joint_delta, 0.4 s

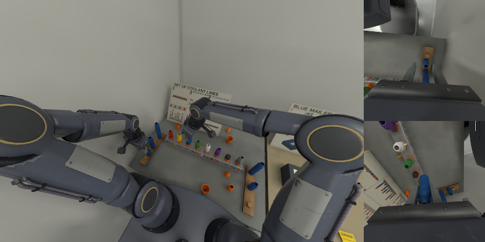R joints -30 44 25 90 -30 57 -8, 383 141 216, 4 19 -98, -97 26 1, 29. L joints 1 -6 -29 134 -29 44 -10, 243 356 151, 0 0 -100, -1 100 0, 42. Torso joints 581. Base. Camera 44 33 742, 60 26 -75, 40 -92 0

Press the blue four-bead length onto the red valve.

R413636490256499599492471 L500499500500500500500500 B500500500
